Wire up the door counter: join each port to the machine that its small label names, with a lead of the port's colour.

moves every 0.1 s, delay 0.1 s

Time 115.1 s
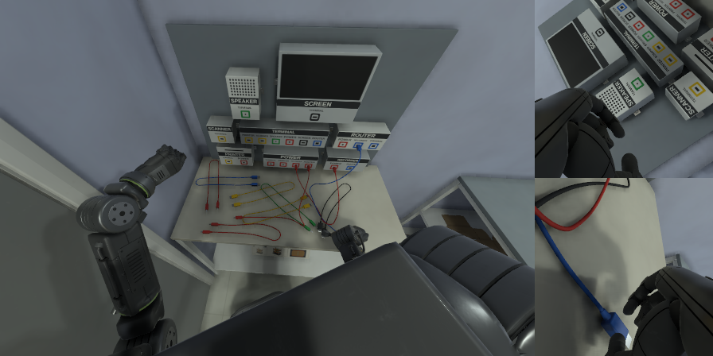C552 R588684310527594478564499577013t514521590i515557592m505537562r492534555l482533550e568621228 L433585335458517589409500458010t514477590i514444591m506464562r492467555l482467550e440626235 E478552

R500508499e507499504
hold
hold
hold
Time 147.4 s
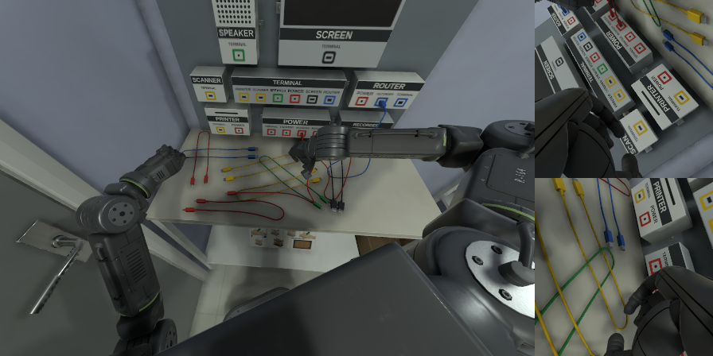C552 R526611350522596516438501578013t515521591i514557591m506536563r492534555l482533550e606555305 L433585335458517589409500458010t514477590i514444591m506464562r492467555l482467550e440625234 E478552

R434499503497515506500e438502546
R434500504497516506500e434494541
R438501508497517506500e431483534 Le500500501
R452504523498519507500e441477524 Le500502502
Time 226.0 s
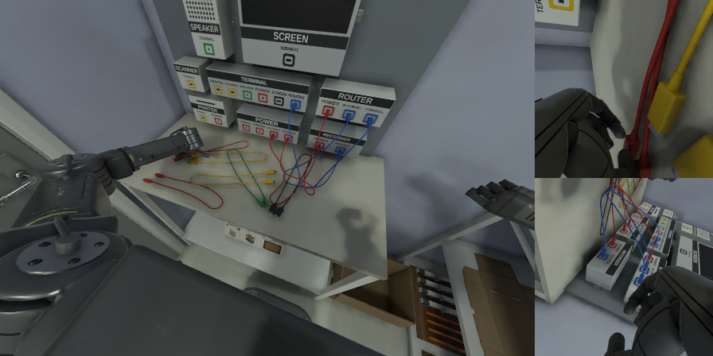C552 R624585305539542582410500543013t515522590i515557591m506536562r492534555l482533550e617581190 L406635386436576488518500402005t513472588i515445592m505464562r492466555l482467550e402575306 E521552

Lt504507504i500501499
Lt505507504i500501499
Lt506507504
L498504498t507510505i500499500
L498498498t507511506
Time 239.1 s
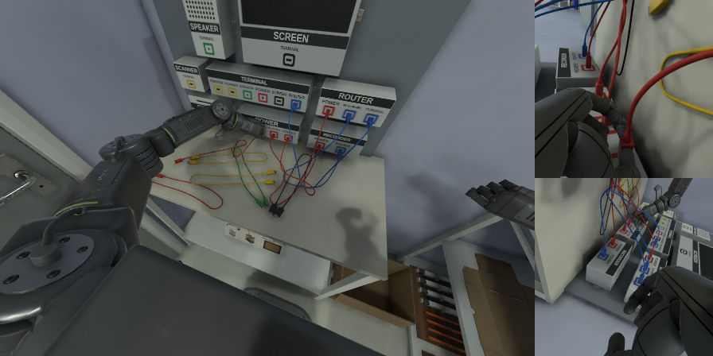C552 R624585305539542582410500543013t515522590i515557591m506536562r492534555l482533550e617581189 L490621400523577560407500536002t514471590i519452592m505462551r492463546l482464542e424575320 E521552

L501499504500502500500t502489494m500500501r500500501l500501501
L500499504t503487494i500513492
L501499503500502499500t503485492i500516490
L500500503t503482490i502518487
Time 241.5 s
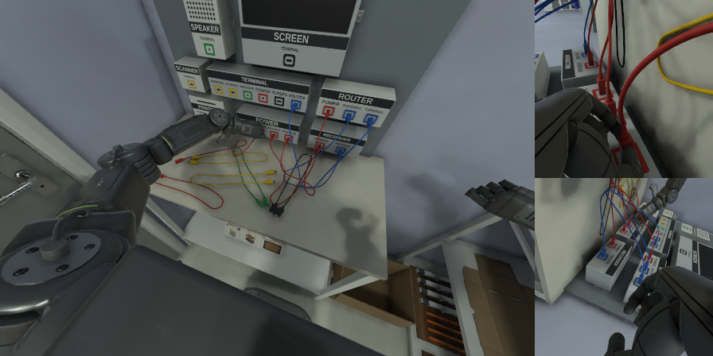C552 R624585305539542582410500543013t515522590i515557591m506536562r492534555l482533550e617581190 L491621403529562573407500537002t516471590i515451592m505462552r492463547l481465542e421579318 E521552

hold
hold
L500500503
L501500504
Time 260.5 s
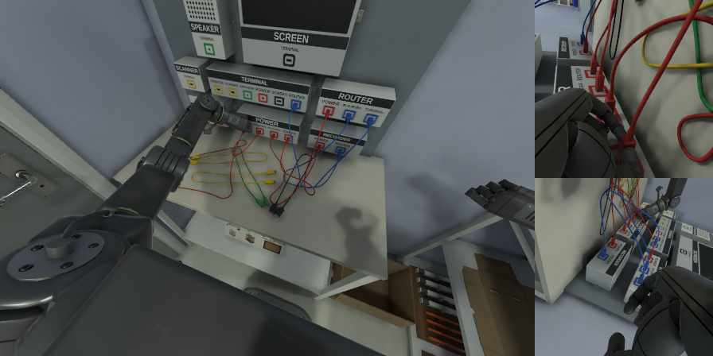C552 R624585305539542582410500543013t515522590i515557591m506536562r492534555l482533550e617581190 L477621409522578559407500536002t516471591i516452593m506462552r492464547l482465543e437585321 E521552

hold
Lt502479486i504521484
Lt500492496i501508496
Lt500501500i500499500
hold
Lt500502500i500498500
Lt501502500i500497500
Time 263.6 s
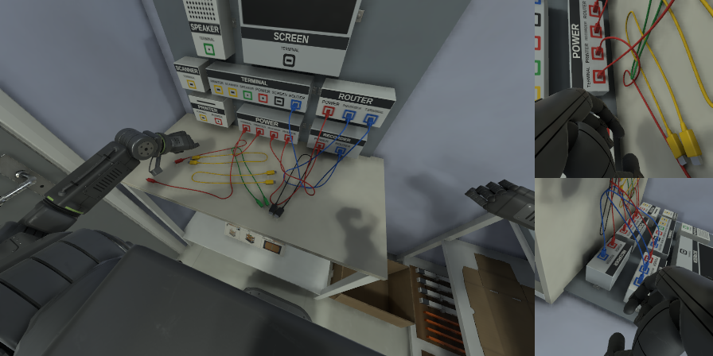C552 R624586305539542582410500543013t515522590i515557591m506536562r492534555l482533550e617581190 L423615371470577557412501453011t515477590i514444592m506464562r492466556l482467550e386585271 E521552

L443506471500470501500
L444507471500470501500
L445510472500469501500
L449519474499469501500
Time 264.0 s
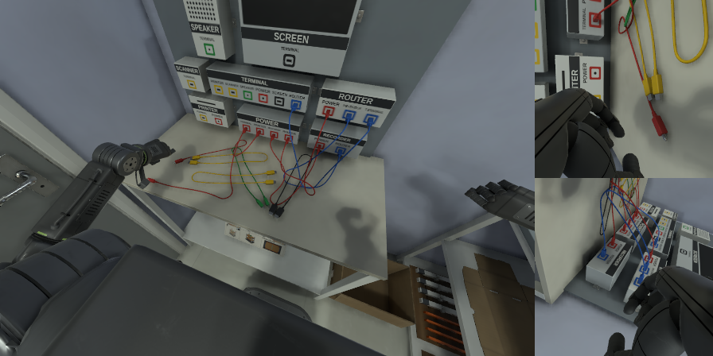C552 R624586305539542582410500543013t515522590i515557591m506536562r492534555l482533550e618581190 L404617361453577543434501425011t515477590i514444592m506464562r492466556l482467550e389594257 E521552

L455528477499470501500
L465532481499474501500
L475530486499480500500
L486520491499487500500
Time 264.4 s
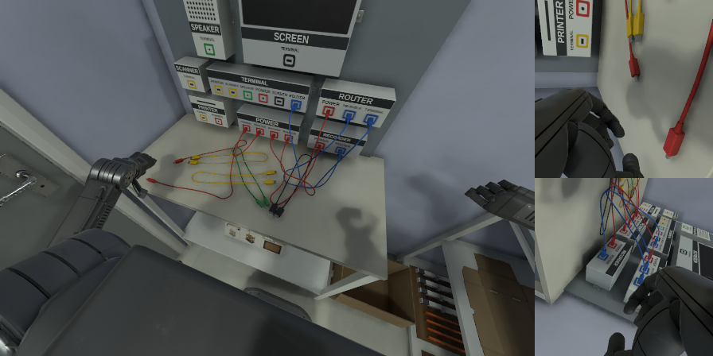C552 R624586305539542582410500543013t515522590i515557591m506536562r492534555l482533550e618581190 L388625353441576525462501407011t515477590i514444592m506464562r492466556l482467550e395602249 E521552

L494511496
L499504498
hold
hold
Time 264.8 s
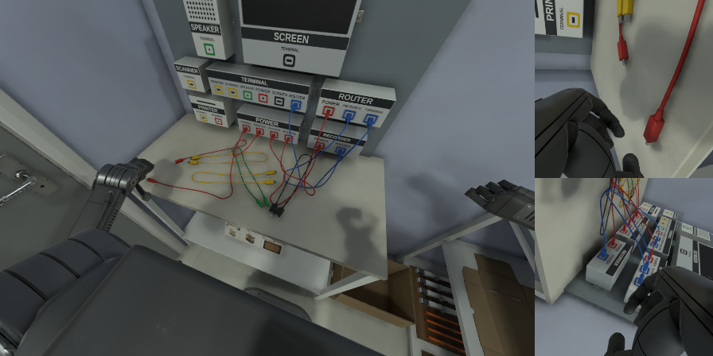C552 R624586305539542582410500543013t515522590i515557591m506536562r492534555l482533550e617581190 L386629351439577519470500405011t515477590i514444592m506464562r492466556l482467550e399606248 E521552

L504507500
L509514501
L509517501
L507516500
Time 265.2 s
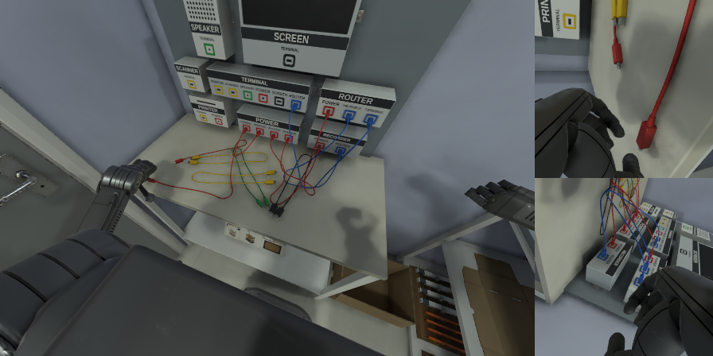C552 R624586305539542582410500543013t515522590i515557591m506536562r492534555l482533550e618581190 L388632352439577519470500405011t515477590i514444592m506464562r492466556l482467550e400607249 E521552

L503513500
L501511499
L500507499
hold
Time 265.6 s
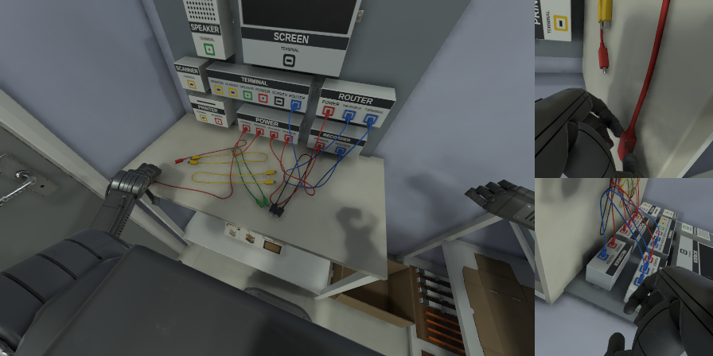C552 R624586305539542582410500543013t515522590i515557591m506536562r492534555l482533550e617581190 L389637352439577519470500405011t515477590i514444592m506464562r492466556l482467550e402609248 E521552

hold
hold
Lt500495500i500505500
hold
hold
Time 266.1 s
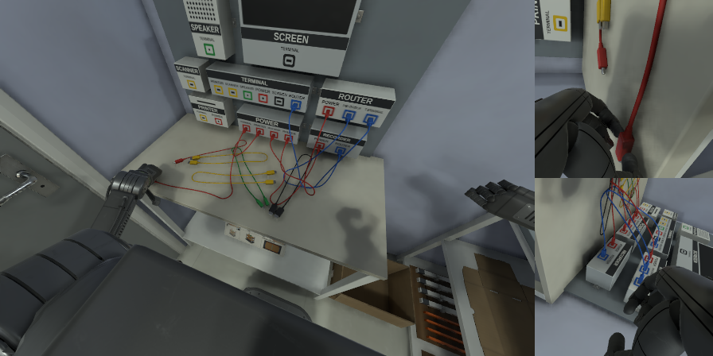C552 R624586305539542582410500543013t515522590i515557591m506536562r492534555l482533550e617581190 L389637352439577519470500405008t514476590i515445591m506464562r492466556l482467550e402609248 E521552

Li500505500
hold
Lt500499500i500505500
Lt500500501i500503500
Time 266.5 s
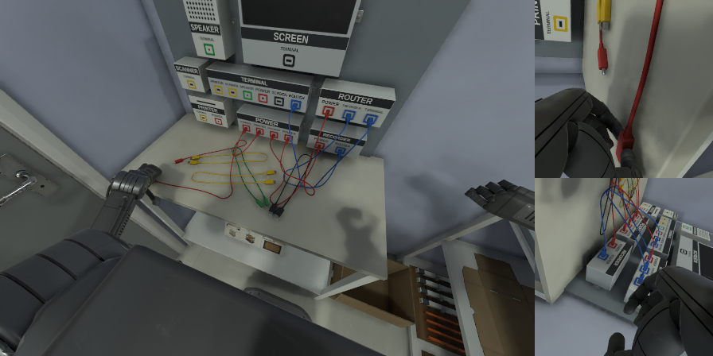C552 R624586305539542582410500543013t515522590i515557591m506536562r492534555l482533550e617581190 L389637352439577520470500405003t514473590i515449592m506464562r492466556l482467550e402609248 E521552

Lt501493496i502509495m500500499r500500499l500500499
Lt503483489i504517488m500500498r500500497l500500498
Lt504476482i505522482m500500497
Lt504476483i505521483m500500497l500500498
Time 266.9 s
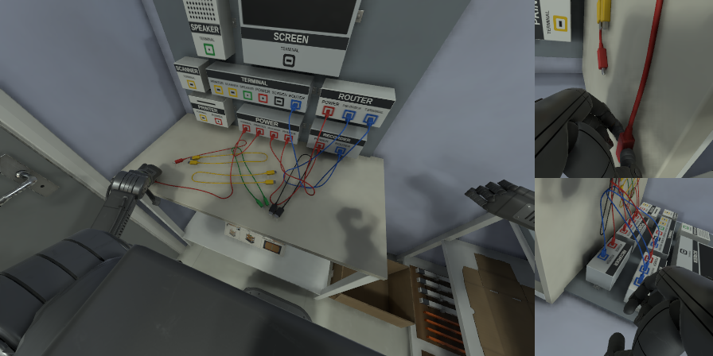C552 R624586305539542582410500543013t515522590i515557591m506536562r492534555l482533550e617581190 L389637352439577520470500405002t515472590i515451591m506464560r492466554l482467549e402609248 E521552

L499501499t504475482i505523482m500500497r500500498l501500498
Lm500500497r500500498
Lr500500498l500500498
Li506524481m500500497r500500498l500500498
hold
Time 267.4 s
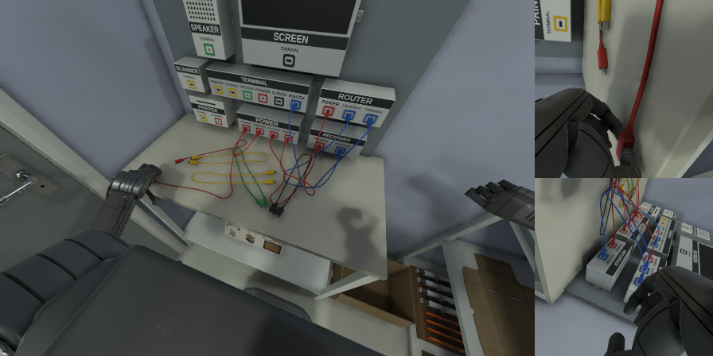C552 R624586305539542582410500543013t515522590i515557591m506536562r492534555l482533550e617581190 L389637352439577520470500405001t515471590i516451591m506464556r492466551l483467546e402609248 E521552

L500494500500501501500m500500498r500500498l500499498
L501481501500502501500
L508465504500506500500t504477483i506523482m500499499r500499498
L519455507500512500500t503481487i505520486m500499498l500499499
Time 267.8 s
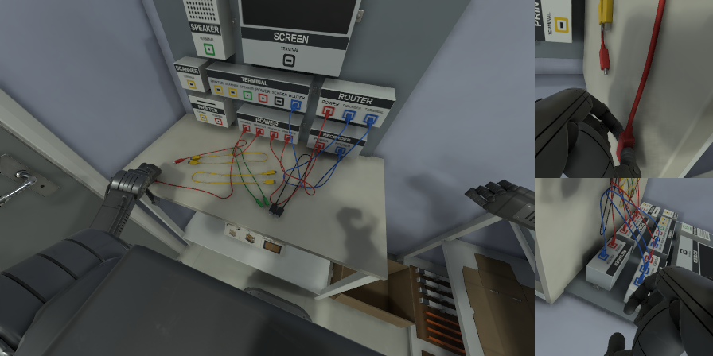C552 R624586305539542582410500543013t515522590i515557591m506536562r492534555l482533550e617581190 L389635352438576520469500405001t515471590i515451592m506464554r492466549l482466544e401609248 E521552

L531451511500518500500t502485490i504516490r500499498l500499498
L538451513500522500500t501486491i503515491
L544456514500523500500t502483488i504517488m500499500r499499499
L550462513500524500500t502480487i504519486
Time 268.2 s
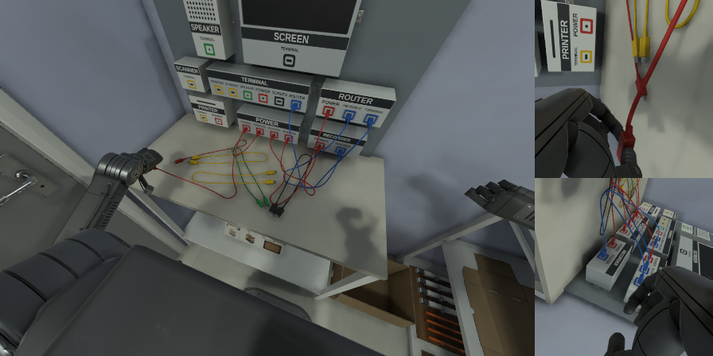C552 R624586305539542582410500543013t515522590i515557591m506536562r492534555l482533550e617581190 L398618356443576531452500412002t515471591i515451592m506463552r492465547l482465542e394601253 E521552

L555468513500524500500t503478485i505521484l500500501
L558473512500523500500t503476482i505523481r500499500
L559475512500523499500t504475481i506523480
L560476511501523499500
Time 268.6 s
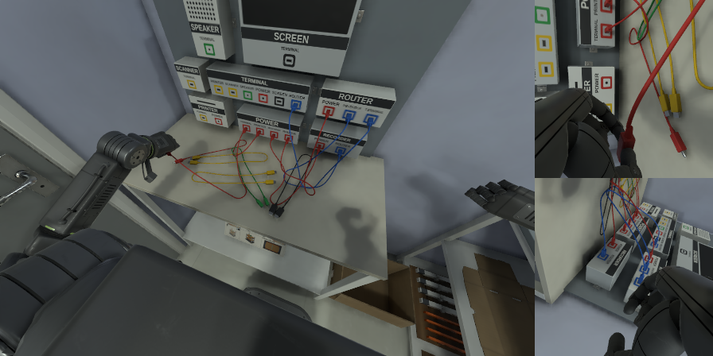C552 R624586305539542582410500543013t515522590i515557591m506536562r492534555l482533550e618581190 L417607361453576545430499429002t515471590i516451592m506462552r491464547l481465542e389594263 E521552

L560476511500523499500
L560477511500523499500
L560477512500523499500
L559477512500523499500e505465545
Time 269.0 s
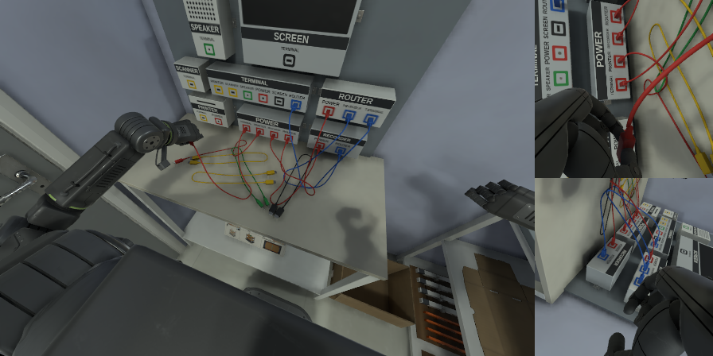C552 R624586305539542582410500543013t515522590i515557591m506536562r492534555l482533550e617581190 L439598366467576556413499450002t515471591i515451592m506462552r491464547l481465543e387584276 E521552

L558476511500523499500e515484544
L557476511500523499500e528506544
L559476512501523499500
L560476513501523499500
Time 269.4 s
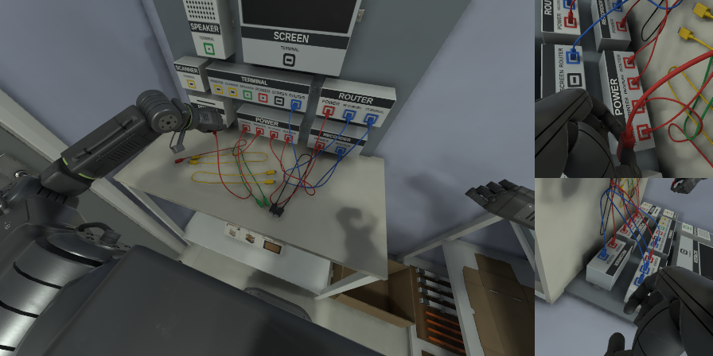C552 R624585305539542582410500543013t515522590i515557591m506536562r492534555l482533550e617581189 L460590370483576562403499475002t515471591i515451592m506462552r491464547l481465543e391576292 E521552

L559479519501524499500
L555483527500525499500
L548491538500526500500e553498542
L538498548501525500500e551490538
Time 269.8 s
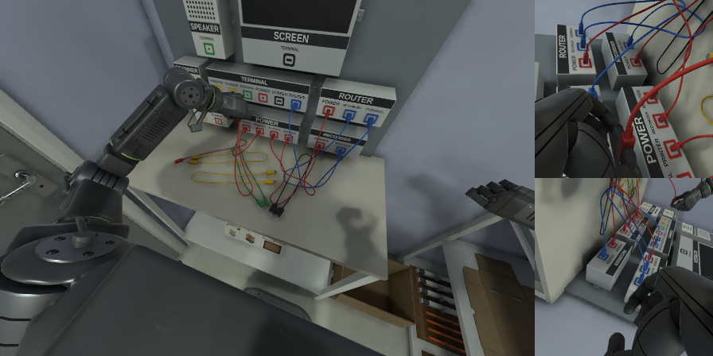C552 R624585305539542582410500543013t515522590i515557591m506536562r492534555l482533550e617581189 L480583377502576565400499503002t515471591i515451592m506462552r491464547l481465543e408582308 E521552

L528503549501522499500e548486533
L519505543501518499500e540483526
L512504530501512499500e528484518
L505502517
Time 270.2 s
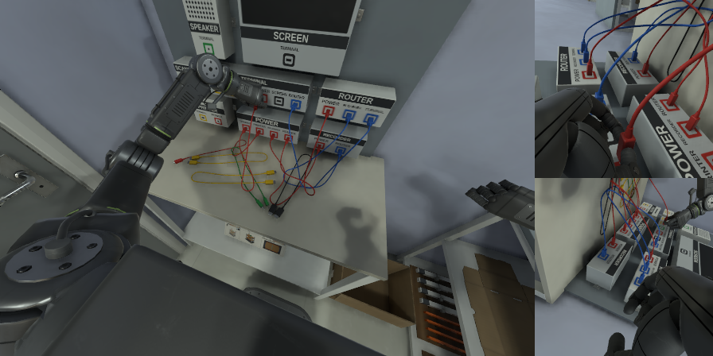C552 R624586305539542582410500543013t515522590i515557591m506536562r492534555l482533550e617581189 L492584393520577561405500531002t515471591i515451592m506462552r491464547l481465543e424578319 E521552

L501500506
Lt503477482i505522482
Lt502480486i504519486m500500499l500500499
Lt501485490i503515490r500499499
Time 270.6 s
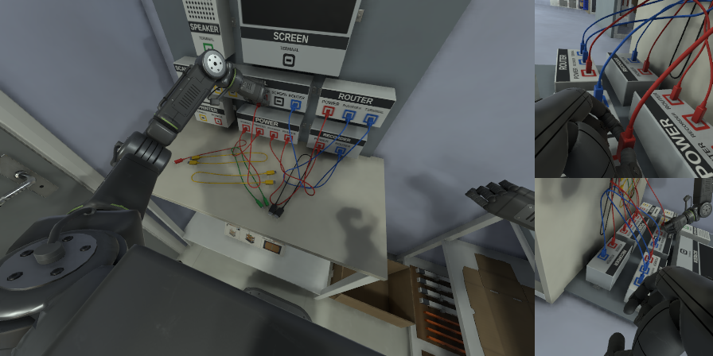C552 R624586305539542582410500543013t515522590i515557591m506536562r492534555l482533550e617581189 L494584397523576561407500536002t515471591i515451592m506462552r491464547l481465543e428575322 E521552

Lt501488493i502512493
hold
Lm500500501l501500501
hold
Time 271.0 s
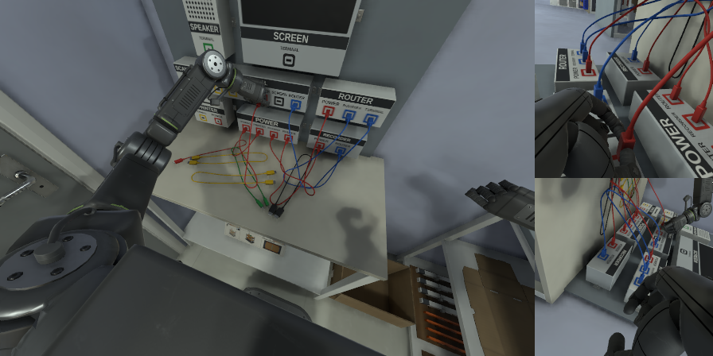C552 R624586305539542582410500543013t515522590i515557591m506536562r492534555l482533550e617581189 L494585397523576561407500536002t514471590i516451592m506462552r492463546l481465542e428575322 E521552

hold
Lr500501501
hold
hold
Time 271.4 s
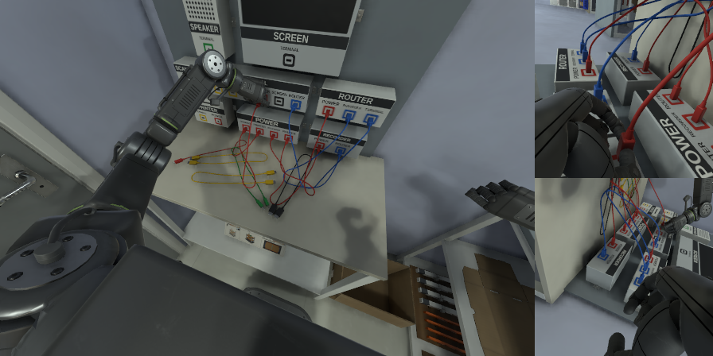C552 R624586305539542582410500543013t515522590i515557591m506536562r492534555l482533550e617581189 L494585397523576561407500535002t514472590i516451592m506462552r492463546l482465542e428575322 E521552

hold
hold
L499499500
L500498503498501501500
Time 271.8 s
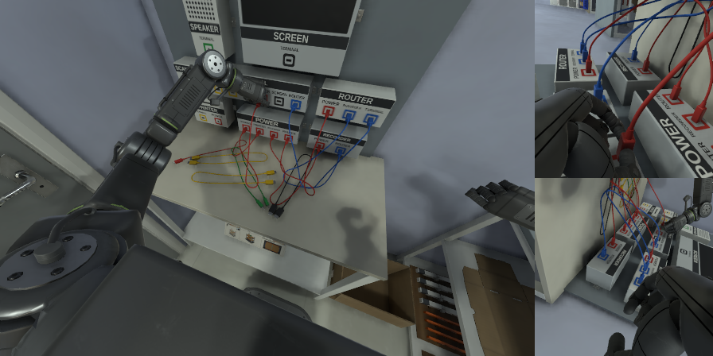C552 R624586305539542582410500543013t515522590i515557591m506536562r492534555l482533550e617581189 L494585397523576561407500535002t514472590i516451592m506462552r492464547l482465543e428575322 E521552

L500497505497501501500e507489506
L501498506e506488506
L500498505e503490504
L500499504500499500500
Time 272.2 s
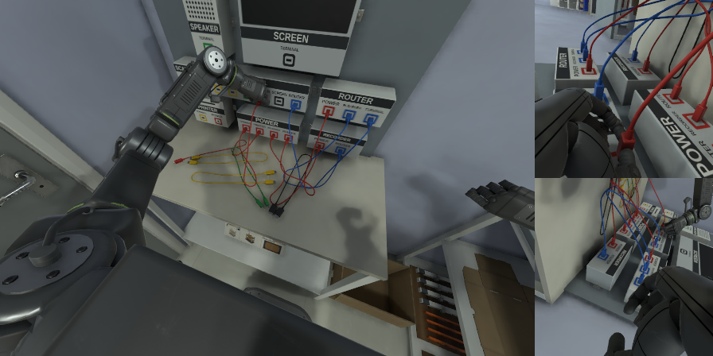C552 R624586305539542582410500543013t515522590i515557591m506536562r492534555l482533550e617581189 L494584399523578559407500536002t514471590i516451592m506462552r492464547l482465543e429573323 E521552

L501499503
L501500504503498499500
L501499504505498498500
L501499503505499498500t503487493i502513491
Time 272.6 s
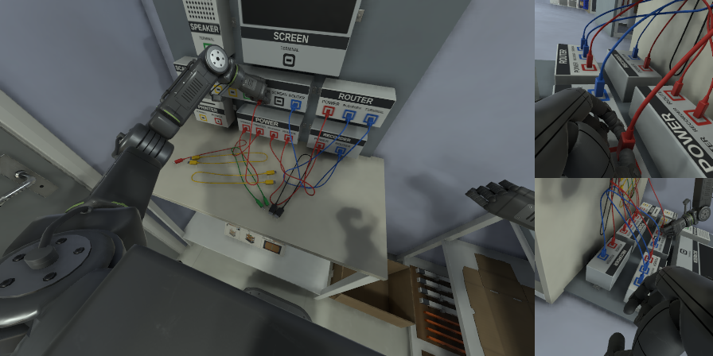C552 R624585305539542582410500543013t515522590i515557591m506536562r492534555l482533550e617581189 L495584401522577560406500535002t514471590i516451592m506462552r492464547l482465543e430571324 E521552

Lt503484491i503516489
Lt503482489i503518487
Lt503479487i504520485
Lt503477485i505521483
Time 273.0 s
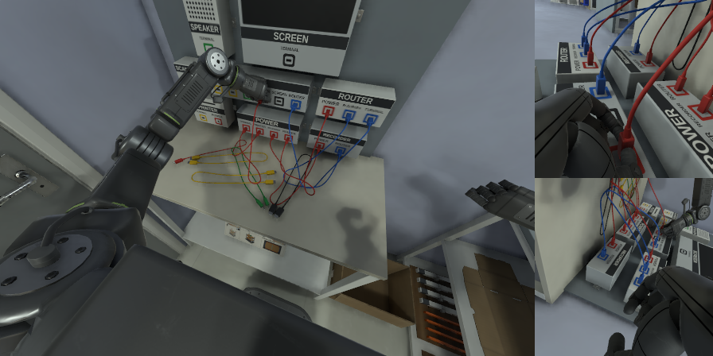C552 R624586305539542582410500543013t515522590i515557591m506536562r492534555l482533550e617581189 L495584402523574563406500535003t515472590i515451592m506462552r492464547l482465543e429572324 E521552

Lt503475482i505523480
hold
hold
hold
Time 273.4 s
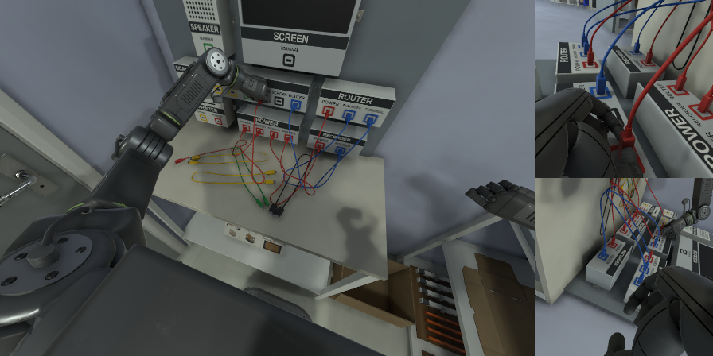C552 R624586305539542582410500543013t515522590i515557591m506536562r492534555l482533550e617581189 L495584402523574563406500535002t516471590i516451592m506462552r492464547l482465543e430572324 E521552

hold
hold
hold
hold
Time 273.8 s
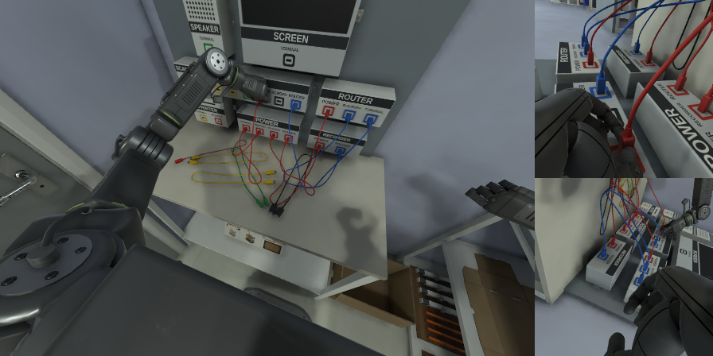C552 R624586305539542582410500543013t515522590i515557591m506536562r492534555l482533550e617581190 L495584402523574563406500535002t516471590i516451592m506462552r492464547l482465543e430572324 E521552

L499501502501500499500
L500501503502500499500
L500500504
L501500505
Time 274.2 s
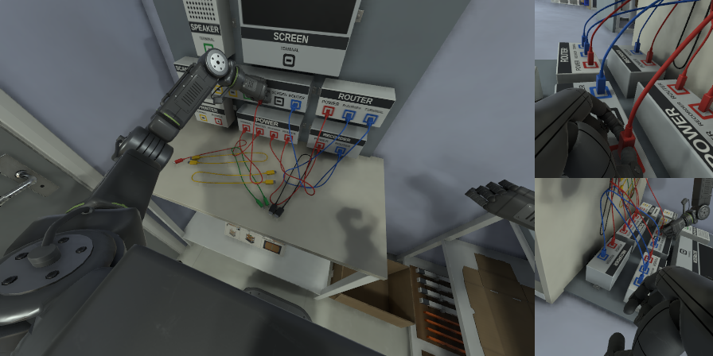C552 R624585305539542582410500543013t515522590i515557591m506536562r492534555l482533550e617581190 L496584402524573564406500535002t516471590i516451592m506462552r492464547l482465543e429573324 E521552

L501500506
L501501507
L501501507
L501501505
